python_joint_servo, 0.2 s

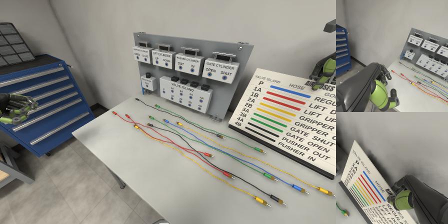R joints 129 59 -110 52 -90 92 -165, 496 -557 1129, -24 10 -97, 87 -42 -26, 0, tips 16 42 124, 20 57 126, 4 53 125, -12 48 121, -28 52 109. L joints -27 74 56 98 -64 70 -153, 407 431 1088, 15 -77 -62, -98 -18 -1, 15, tips 17 -25 107, 17 -68 108, 6 -44 74, -10 -40 66, -21 -39 60. Torso joints 365. Base. Camera 106 -2 1343, 76 -1 -65, -2 -100 0
right.servo_j([2.254, 1.037, -1.919, 0.911, -1.574, 1.607, -2.884])
right.gripper.move(0.000)
right.move_thumb(0.016, 0.042, 0.124)
right.move_index(0.020, 0.057, 0.126)
right.move_middle(0.004, 0.053, 0.125)
right.move_ring(-0.012, 0.048, 0.121)
right.move_little(-0.028, 0.052, 0.109)
left.servo_j([-0.466, 1.300, 0.975, 1.715, -1.110, 1.226, -2.678])
left.gripper.move(0.015)
left.move_thumb(0.017, -0.025, 0.107)
left.move_index(0.017, -0.068, 0.108)
left.move_middle(0.006, -0.044, 0.074)
left.move_ring(-0.010, -0.040, 0.066)
left.move_little(-0.021, -0.039, 0.060)
torso.move(0.365)
base.move(0.000, 0.000, 0.000)

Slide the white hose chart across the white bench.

right.servo_j([2.252, 1.035, -1.919, 0.908, -1.572, 1.609, -2.885])
right.gripper.move(0.004)
right.move_thumb(0.016, 0.038, 0.124)
right.move_index(0.020, 0.061, 0.126)
right.move_middle(0.004, 0.057, 0.125)
right.move_ring(-0.012, 0.053, 0.121)
right.move_little(-0.028, 0.057, 0.109)
left.servo_j([-0.467, 1.300, 0.975, 1.714, -1.109, 1.226, -2.679])
left.gripper.move(0.016)
left.move_middle(0.006, -0.044, 0.075)
